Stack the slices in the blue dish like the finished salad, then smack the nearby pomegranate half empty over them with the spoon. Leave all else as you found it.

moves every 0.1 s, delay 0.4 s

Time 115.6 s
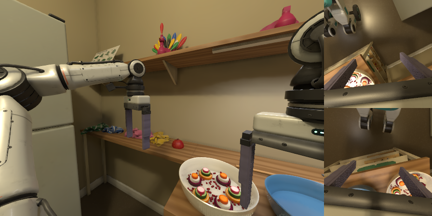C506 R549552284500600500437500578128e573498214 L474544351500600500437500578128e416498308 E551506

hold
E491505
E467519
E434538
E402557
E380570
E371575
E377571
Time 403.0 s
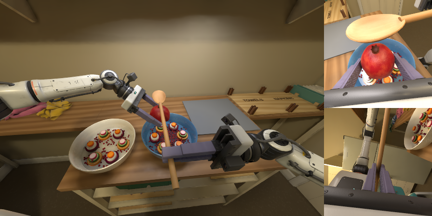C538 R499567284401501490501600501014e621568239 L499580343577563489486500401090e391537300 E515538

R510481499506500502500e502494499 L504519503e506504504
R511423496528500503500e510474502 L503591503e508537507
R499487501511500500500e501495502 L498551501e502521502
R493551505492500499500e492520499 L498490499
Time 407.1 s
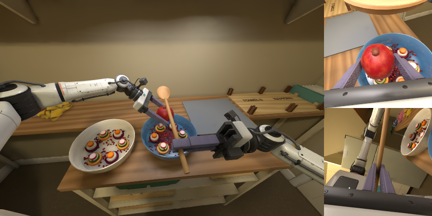C538 R505566292401500490498599515011e619571240 L505597356575565493492499400090e402541308 E515538

L499501505500498500500
hold
hold
L500505499
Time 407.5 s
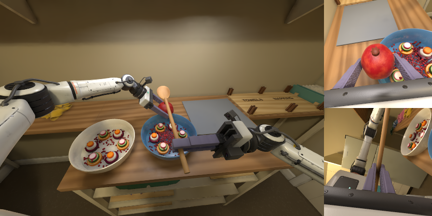C538 R505565292401500490498599515011e619570240 L506602372572569508510500401090e409542311 E515538

L500511499
L500514499
L501514500
L501510500
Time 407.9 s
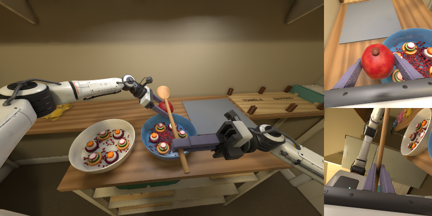C538 R505565292401500490498599515011e619570240 L506602373571569509512500401090e410542311 E515538

L500506500500500500513
hold
hold
hold
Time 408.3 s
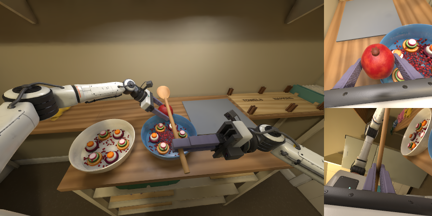C538 R505565292401500490498599515011e619570240 L506608373571569509512500401090e410545311 E515538

hold
hold
hold
hold
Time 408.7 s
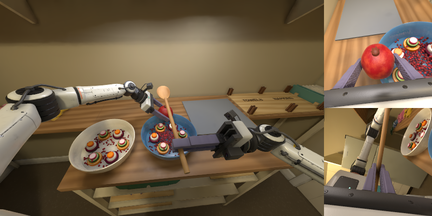C538 R505565292401500490498599515011e619570240 L506609373571569509512500401090e411546311 E515538

L500501499
L501502499501500495500
L501503500501500489500
L500503501501500487500
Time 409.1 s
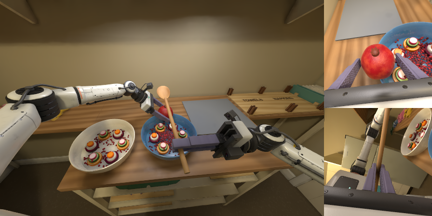C538 R505565292401500490498599515011e619570240 L506609373571569509512500401103e411546311 E515538

L499502501501500488500
L500500500501500493500
hold
hold
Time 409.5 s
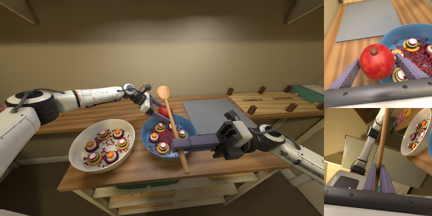C538 R505565292401500490498599515011e619570240 L507610373577564509512500401103e408550310 E515538

hold
L500501500500500500496
hold
hold
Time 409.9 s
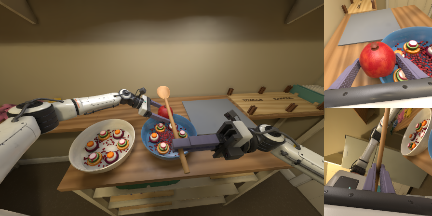C538 R505565292401500490498599515011e619570240 L507610373583554510512500401103e406555308 E515538

L500500500500500500496
hold
L500500500500500500496
hold
L500500500500500500496
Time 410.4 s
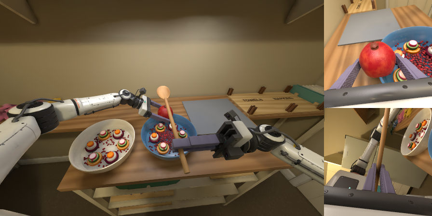C538 R505565292401500490498599515011e619570240 L507610373583554510512500401099e406556308 E515538

hold
L500500500500500500496
L500500500500500500506
L500500500500500500506
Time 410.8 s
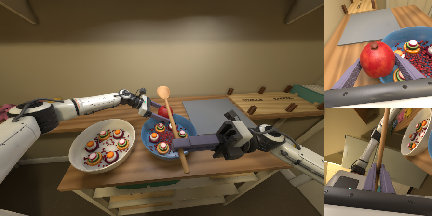C538 R505565292401500490498599515011e619570240 L507610373583554510512500401093e406556308 E515538

L500497500500500500506
L500491499500500500506e498492501
L500484499e497488501
L500478497500501500506
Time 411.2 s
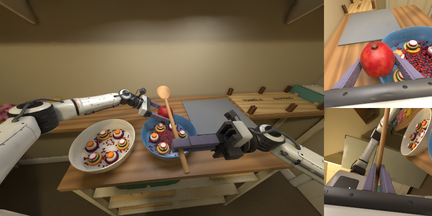C538 R505565292401500490498599515011e619570240 L507610373583554510512500401091e406556308 E515538

R501500497 L501478488500503499500
R503500493501501500500 L503483475500506499500
R505500487501502500500 L504489464500508500500
R508500479500503501500 L504492458500510500500
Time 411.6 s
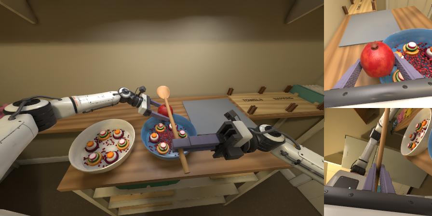C538 R505565292401500490498599515011e619570240 L507607373583554510512500401090e405553308 E515538

R509500478500502501500 L504493456499510499500
R507500484500501501500 L504493456499510499500
R504500491 L504495462500509500500
R501500496500500500500 L503496471500507500500e496495498
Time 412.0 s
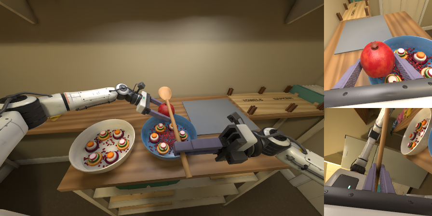C538 R506566288400500492498599516011e621570236 L508600363584554504504501400090e401549306 E515538

L502497482499505500500
L500498493
hold
L500500500
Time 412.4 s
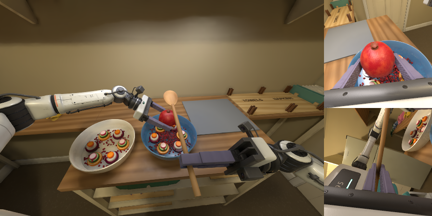C538 R509566281400498494498599516011e625569227 L509597344584554492490500401090e395548303 E515538

hold
R496477508505500501500 L495510512501500500500
R488437523513501502500 L486529532502500499500
R487469530501501500500 L485495536502499499500
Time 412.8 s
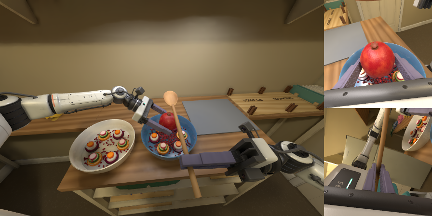C538 R509566281400499494498599516011e625569227 L510596340583554488485500401090e395547303 E515538

R495567528472500496500 L494414520e499464503
R504575513473501498500 L503417505e498463502
R508465494513501503500 L507534500e508513504
R506437494519501500500 L506567501e508532503
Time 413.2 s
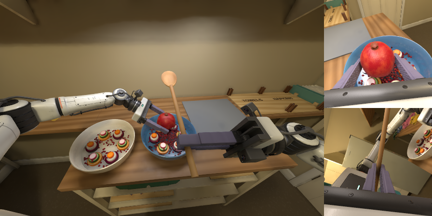C538 R506550287400498494497597525011e624566234 L506603348584554488485501401090e397551304 E515538

R502537506484500495500 L503468501e500487501
R505569507475500496500 L505432500
R509467493511500502500 L507533499
R506424492526500502500 L505591500
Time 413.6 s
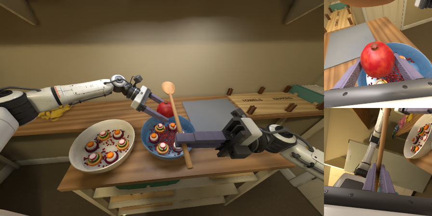C538 R507555291400497495496598520011e621570237 L507595351583555488485501401090e398545306 E515538

R499496500508499499500 L499543500
R499552505492500499500e494517498 L499487499e497490500
R501539502492500500500e496512498 L501483498
Re499503499 L500496499
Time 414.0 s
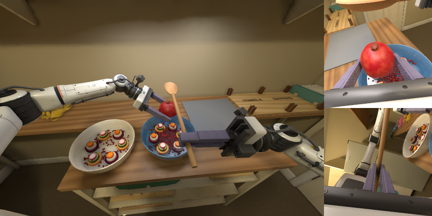C538 R510554292400498495497598520011e622568236 L509596352583555489486502401090e400545307 E515538

hold
hold
R498458494509500502500 L500520500501500506500
R497435491512500502500 L499525500502500511500
